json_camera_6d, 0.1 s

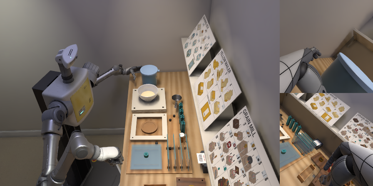R -115 344 1304, 22 73 65, 94 -33 6, 6, tips 16 35 134, 17 67 135, 7 47 80, -11 44 71. L 16 -167 2340, 81 49 -32, -57 54 -62, 104, tips 6 38 115, 24 -142 111, 6 -143 112, -12 -143 108. Base. Camera 1432, -6 -78 -63
{"right": {"position": [-0.115, 0.344, 1.304], "rotation": [-0.260, -0.597, 0.759, 0.941, -0.335, 0.059], "gripper": 0.006, "thumb": [0.016, 0.035, 0.134], "index": [0.017, 0.067, 0.135], "middle": [0.007, 0.047, 0.080], "ring": [-0.011, 0.044, 0.071]}, "left": {"position": [0.016, -0.167, 2.340], "rotation": [0.124, -0.686, -0.717, -0.571, 0.542, -0.617], "gripper": 0.104, "thumb": [0.006, 0.038, 0.115], "index": [0.024, -0.142, 0.111], "middle": [0.006, -0.143, 0.112], "ring": [-0.012, -0.143, 0.108]}, "base": [0.000, 0.000, 0.000]}

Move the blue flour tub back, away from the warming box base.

{"right": {"position": [-0.115, 0.344, 1.304], "rotation": [-0.260, -0.597, 0.759, 0.941, -0.334, 0.059], "gripper": 0.006, "thumb": [0.016, 0.035, 0.134], "index": [0.016, 0.066, 0.135], "middle": [0.007, 0.047, 0.080], "ring": [-0.011, 0.044, 0.071]}, "left": {"position": [0.017, -0.166, 2.340], "rotation": [0.125, -0.683, -0.719, -0.572, 0.543, -0.615], "gripper": 0.104, "thumb": [0.006, 0.039, 0.114], "index": [0.024, -0.142, 0.111], "middle": [0.006, -0.142, 0.112], "ring": [-0.012, -0.142, 0.109]}, "base": [0.000, 0.000, 0.000]}
